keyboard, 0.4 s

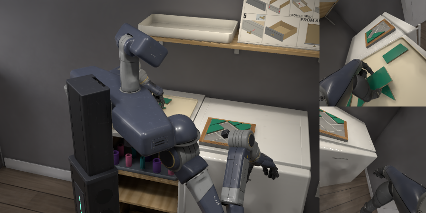R 349 861 1111, 0 100 0, 84 0 54, 96, tips 15 -12 123, 21 106 124, 4 106 125, -13 107 122, -28 104 102. L -16 895 1721, 0 100 1, -100 0 9, 29, tips 15 -17 124, 15 -76 125, 7 -44 63, -10 -41 57, -22 -41 52. Base. Camera 1808, 0 46 89, 100 -1 0

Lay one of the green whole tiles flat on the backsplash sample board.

L> d83 f1 s51 q7 x15 middle 0 -1 -1 little 0 -1 -1
